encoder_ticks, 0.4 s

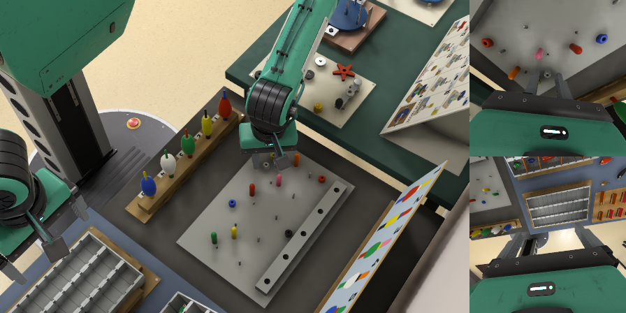R joints 114 69 -89 119 -71 106 -127, 452 -344 1063, 0 0 -100, 0 -100 0, 110. L joints 84 32 -100 107 81 -80 29, 524 95 782, 0 0 -100, -74 -67 0, 33. Torso joints 539. Base. Camera 858 -423 1797, -33 41 -85, 79 61 -2
3341,2828,1039,3402,1243,3252,606,110,3008,2410,916,3269,2975,1142,2374,33,539,0,0,2048

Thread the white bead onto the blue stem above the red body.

3338,2830,1037,3405,1240,3249,606,110,3001,2408,904,3263,2964,1157,2375,33,542,0,0,2048
